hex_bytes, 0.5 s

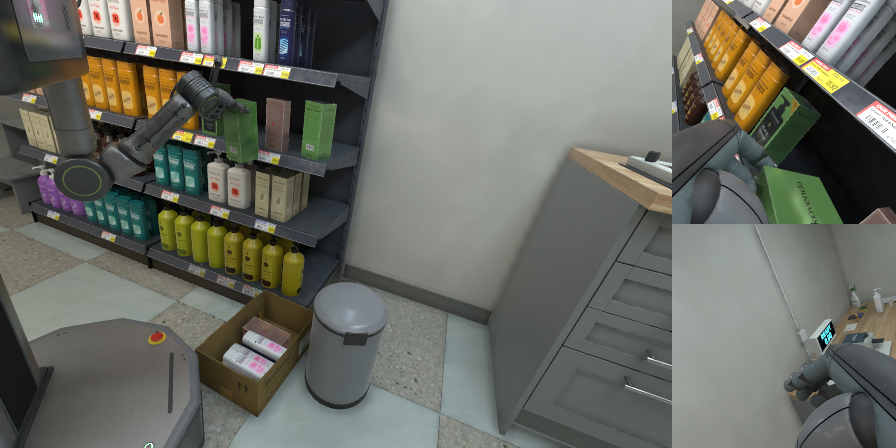R 111 -463 762, 13 52 84, 99 -8 -11, 114, tips 18 -13 147, 25 124 148, 5 125 149, -15 125 145, -33 123 122. L -307 148 1072, 53 33 78, 83 -1 -56, 46, tips 17 -12 148, 17 -98 149, 8 -54 75, -12 -51 67, -26 -50 61. Camera 1045, 6 44 90, 99 -13 0

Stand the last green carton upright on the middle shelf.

8067FB80A800800800000800800800800800800800800800800800800800800800A8450394095E880789BA3800800800800800800800800800800800800800800800
